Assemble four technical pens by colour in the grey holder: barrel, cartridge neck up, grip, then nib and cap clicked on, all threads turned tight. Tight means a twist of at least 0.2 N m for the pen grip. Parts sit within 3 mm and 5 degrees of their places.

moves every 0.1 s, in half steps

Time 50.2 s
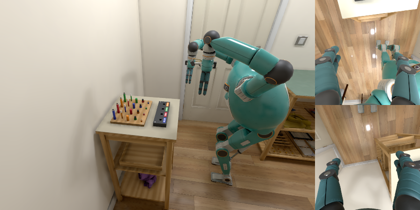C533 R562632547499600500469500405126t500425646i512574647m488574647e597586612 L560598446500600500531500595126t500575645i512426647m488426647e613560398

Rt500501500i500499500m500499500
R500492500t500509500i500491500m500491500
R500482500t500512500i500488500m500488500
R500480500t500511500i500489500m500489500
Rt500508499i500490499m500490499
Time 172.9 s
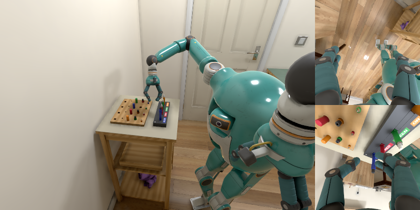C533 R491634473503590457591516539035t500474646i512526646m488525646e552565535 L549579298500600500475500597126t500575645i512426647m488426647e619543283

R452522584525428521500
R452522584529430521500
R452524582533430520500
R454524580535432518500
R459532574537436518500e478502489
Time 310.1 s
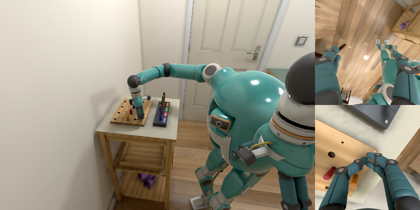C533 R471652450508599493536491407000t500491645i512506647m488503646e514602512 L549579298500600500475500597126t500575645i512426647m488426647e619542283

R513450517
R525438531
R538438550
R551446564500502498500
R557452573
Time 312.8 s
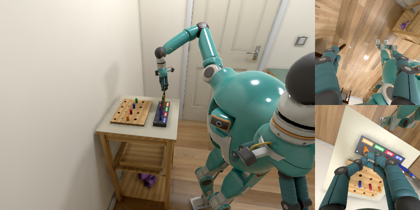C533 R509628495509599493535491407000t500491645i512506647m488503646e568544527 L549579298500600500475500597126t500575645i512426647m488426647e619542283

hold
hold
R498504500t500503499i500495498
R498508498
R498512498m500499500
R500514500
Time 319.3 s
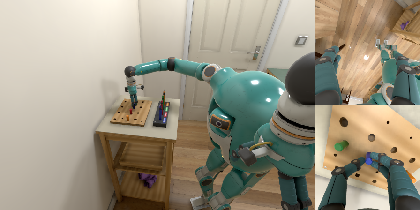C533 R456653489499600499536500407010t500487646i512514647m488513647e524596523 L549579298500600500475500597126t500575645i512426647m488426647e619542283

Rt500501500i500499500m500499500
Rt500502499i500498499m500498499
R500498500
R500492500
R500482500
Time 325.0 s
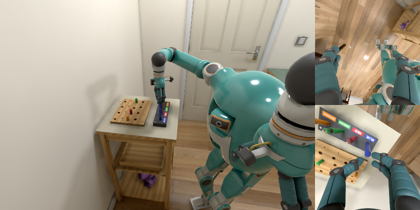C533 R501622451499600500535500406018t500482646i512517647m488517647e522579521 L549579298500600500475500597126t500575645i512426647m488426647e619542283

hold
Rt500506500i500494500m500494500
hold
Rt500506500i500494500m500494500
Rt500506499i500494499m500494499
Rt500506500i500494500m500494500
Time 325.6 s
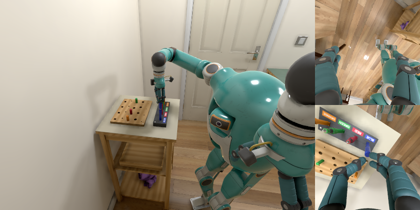C533 R501622451499600500535500407005t500489646i512511647m488511647e522579522 L549579298500600500475500597126t500575645i512426647m488426647e619542283

Rt500506500i500494500m500494500
R500502500i500495500m500495500
Rt500506497i500495498m500495498
R500502500t500511495i500491496m500491496
R500504500t500515492i500488494m500488494
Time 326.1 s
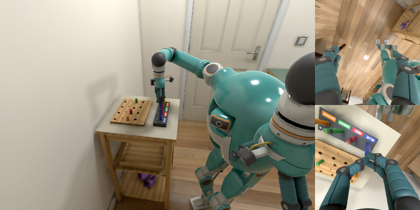C533 R501622451499600500535500406000t500496645i512504646m488504646e522579522 L549579298500600500475500597126t500575645i512426647m488426647e619542283

R500506500m500490495
R500508500t500505498i500496499m500496499
R500512500t500501500i500499500m500499500
R500518500t500503499i500498499m500497499
R500526500t500508496i500494497m500493496
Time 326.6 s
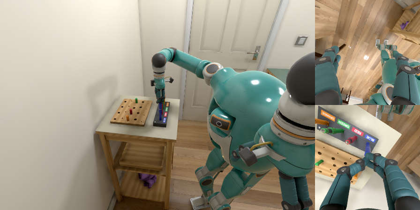C533 R501624451499600500535500406000t500497644i512503646m488504647e522580522 L550579298500600500475500597126t500575645i512426647m488426647e619542283

R502530500t500515492i500488495m500487494
R502536502t500517490i500485493m500485492
R502538502
R502536502i500488495
Rt500512494
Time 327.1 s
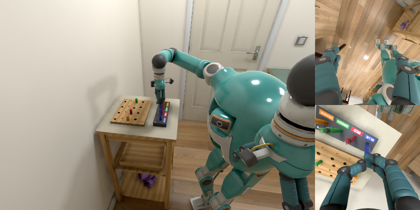C533 R501625451498600500535500406000t500502641i512500642m488502645e522580522 L550579298500600500475500597126t500575645i512426647m488426647e619542283

hold
hold
R502516504t500509496i500492498m500489495
R502498504t500498500i500502501m500500498
R500492502t500484504i500514504m500511501
R500490502t500480504i500517503m500515501
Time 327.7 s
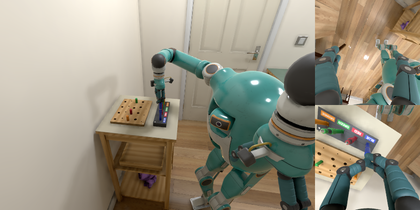C533 R501624451500600500535500406000t500499641i512503644m488504645e522580522 L549579298500600500475500597126t500575645i512426647m488426647e619542283

R506490504m500514502
R510496508i500509501
R508504506
R502510502
R500516500
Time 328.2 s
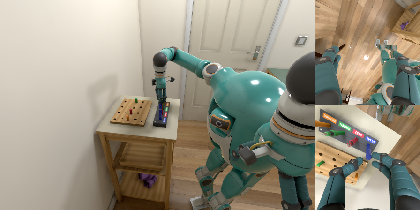C533 R502623453499600500535500406020t500481646i512518646m488518647e524579523 L549579298500600500475500597126t500575645i512426647m488426647e619542283

R500518500
R500518500
R500514500
R500510500
hold
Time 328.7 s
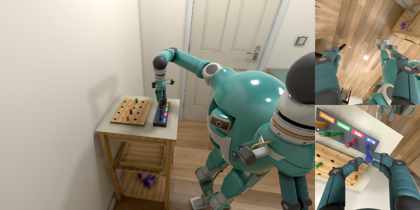C533 R502627453499600500535500406020t500481646i512518646m488518647e524580523 L549579298500600500475500597126t500575645i512426647m488426647e619542283

hold
hold
R500502500t500505500i500495500m500495500
R500504500
Rt500505500m500495500
R500504500t500505500i500495500m500495500
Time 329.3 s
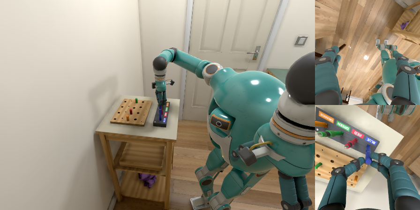C533 R502628453499600500535500406011t500486646i512513646m488513647e524581523 L549579298500600500475500597126t500575645i512426647m488426647e619542283

Rt500505500i500495500m500495500
Rt500501500i500498500m500499500
R500502500t500504498i500498499m500497499
Rt500505497i500498498m500497498
R500500500t500507497i500496498m500495498
R500496500t500506498
R500490500i500496499
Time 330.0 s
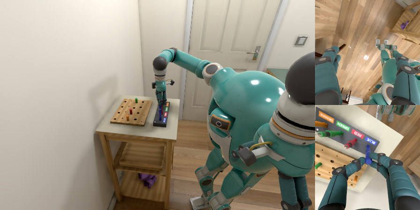C533 R502627453499600500535500407007t500488645i512512646m488512647e524581523 L549579298500600500475500597126t500575645i512426647m488426647e619542283

R500488500
R500490500
R500492500
hold
hold
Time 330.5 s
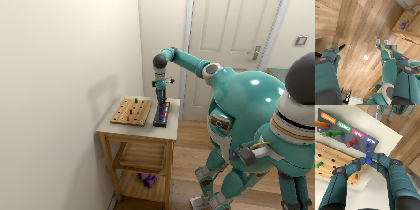C533 R502625453499600500535500406007t500488646i512512647m488512647e524580523 L549579298500600500475500597126t500575645i512426647m488426647e619542283

hold
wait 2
R500510500t500502499i500498499m500498499
R500520500t500501500i500499500m500499500
R500516500t500498500i500502500m500502500
Rt500497500i500503500m500503500
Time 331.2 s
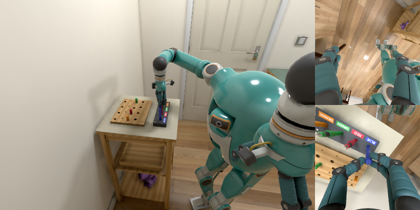C533 R502628453499600500535500406010t500486646i512513647m488513647e524581523 L549579298500600500475500597126t500575645i512426647m488426647e619542283

Rt500496500i500504500m500504500
R500498500t500492500i500508500m500508500
R500486500t500488500i500512500m500513500
R496472502m500511500
R484466507
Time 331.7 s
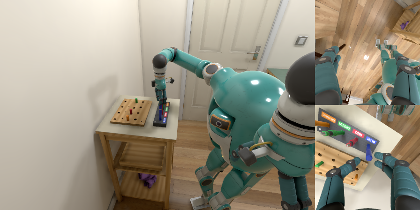C533 R501624453499600500536500407034t500474646i512525647m488526647e524580523 L549579298500600500475500597126t500575645i512426647m488426647e619542283

R467470513
R441490523
R421512530
R410528536
R410532538
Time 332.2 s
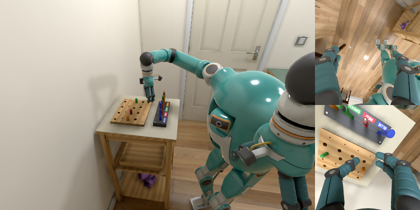C533 R483625460500600499535500406037t500472646i512527647m488527647e523581522 L549579298500600500475500597126t500575645i512426647m488426647e619542283

R408534538
R410536536
R410538536
R414542534
R425554529
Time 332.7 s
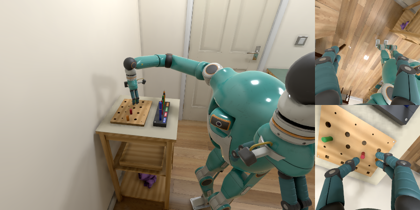C533 R459635470500600499535499406037t500472646i512527647m488527647e517588518 L549579298500600500475500597126t500575645i512426647m488426647e619542283

R443564521
R467560513
R486548505
R496528502
R500510500
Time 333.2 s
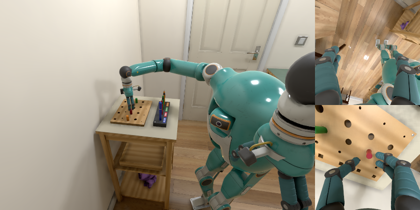C533 R453647472499600499535500407037t500472646i512527647m488527647e515594515 L549579298500600500475500597126t500575645i512426647m488426647e619542283

hold
hold
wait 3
R500510500498500500500t500506500i500495500m500494500
R500518500
R502526500t500506500i500495500m500494500
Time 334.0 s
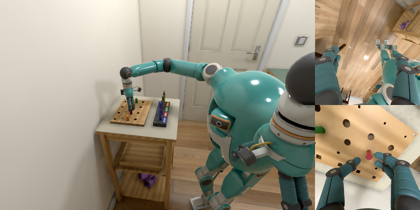C533 R453649472499600499535499406030t500476646i512524647m488524647e515595515 L549579298500600500475500597126t500575645i512426647m488426647e619542283

R500528498t500506500i500495500m500494500
R500522498t500506500i500495500m500494500
R500510500t500506500i500495500m500494500
Rt500506500i500495500m500494500
Rt500506500i500495500m500494500
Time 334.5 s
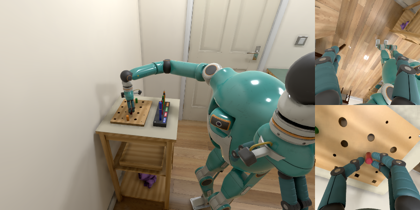C533 R453653472499600498535499406014t500485646i512517647m488516647e515597515 L549579298500600500475500597126t500575645i512426647m488426647e619542283

Rt500506500i500495500m500494500
Rt500506500i500495500m500494500
Rt500503499i500498499m500498499
Rt500503498m500498498
R500502500
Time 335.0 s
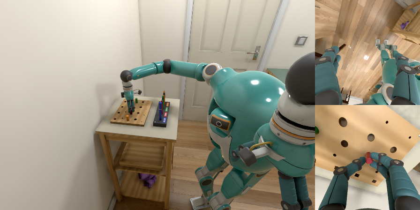C533 R453653472499600498535499406008t500488646i512514647m488512647e515597515 L549579298500600500475500597126t500575645i512426647m488426647e619542283

R500500500
R500492500
R500484500
R500474500
R502466500
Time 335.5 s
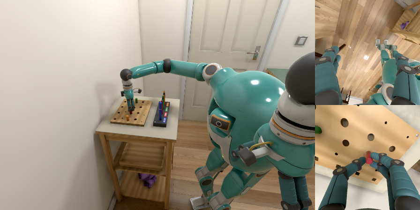C533 R453650472499600499535499406008t500488646i512515647m488512647e515596515 L549579298500600500475500597126t500575645i512426647m488426647e619542283

R510446498
R522430497e508462510
R542422496
R562426493
R576440491
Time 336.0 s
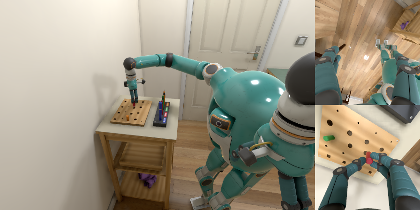C533 R462633471499600499536499407008t500488646i512515647m488512647e519586519 L549579298500600500475500597126t500575645i512426647m488426647e619542283

R586448492
R590454492
R593454490
R591454490
R591456490
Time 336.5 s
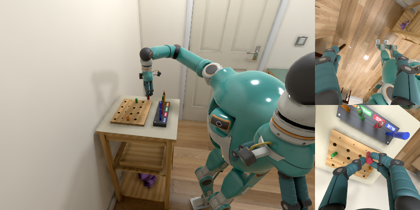C533 R486620469498600499536500407008t500488646i512515647m488512647e531575528 L549579298500600500475500597126t500575645i512426647m488426647e619542283

R586464492
R580474492
R554496494
R528514497
R508516498
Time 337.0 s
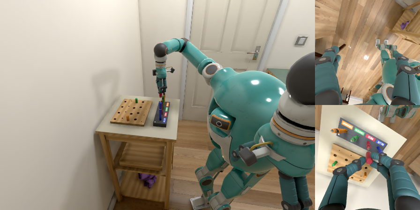C533 R503616467499600499535500406008t500488646i512515647m488512647e541567531 L549579298500600500475500597126t500575645i512426647m488426647e619542283

R500508500500500498500
hold
hold
hold
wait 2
R504508500
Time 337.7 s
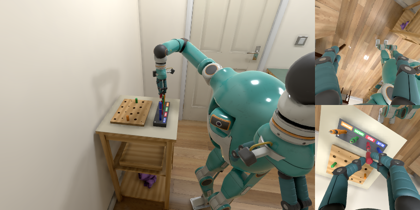C533 R503617467500600500535500406008t500488646i512515647m488512647e541567531 L549579298500600500475500597126t500575645i512426647m488426647e619542283

R508516500
R510522502
R506524502
R502526502
R500526500
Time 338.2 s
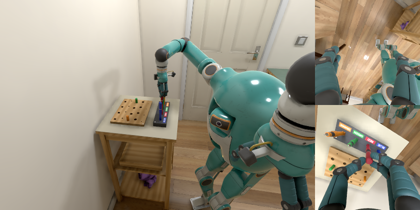C533 R505623467500600499535500406008t500488646i512515647m488512647e543567532 L549579298500600500475500597126t500575645i512426647m488426647e619542283

R500526500
R498524500
R498516502
hold
R500500500
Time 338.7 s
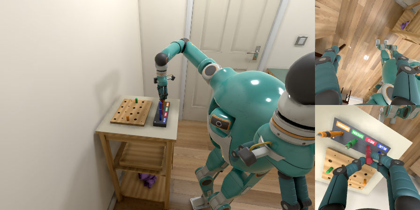C533 R505628467500600499535500406008t500488646i512515647m488512647e543568532 L549579298500600500475500597126t500575645i512426647m488426647e619542283

hold
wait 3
R500504500t500501500m500499500
R500506500t500501500i500499500m500499500
Rt500498500i500502500m500502500
Rt500497500i500503500m500503500
